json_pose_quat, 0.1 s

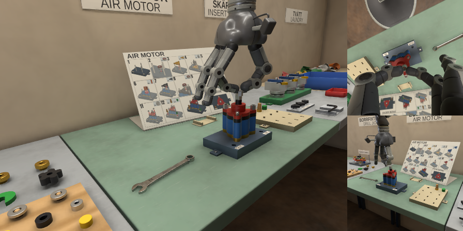R 462 -15 151, 1 -1 -100, 44 90 0, 5, tips 0 -17 158, 30 95 176, 0 12 160, -30 95 176. Base. Camera 160 424 250, 76 -58 -28, -62 -78 -7
{"arm": {"position": [0.462, -0.015, 0.151], "rotation": [0.005, 0.226, 0.974, -0.002], "gripper": 0.005, "thumb": [0.000, -0.017, 0.158], "index": [0.030, 0.095, 0.176], "middle": [0.000, 0.012, 0.160], "ring": [-0.030, 0.095, 0.176]}, "base": [0.000, 0.000, 0.000]}

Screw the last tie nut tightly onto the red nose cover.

{"arm": {"position": [0.459, 0.000, 0.125], "rotation": [0.005, 0.239, 0.971, -0.002], "gripper": 0.000, "thumb": [0.000, -0.007, 0.152], "index": [0.030, 0.095, 0.177], "middle": [0.000, -0.003, 0.151]}}
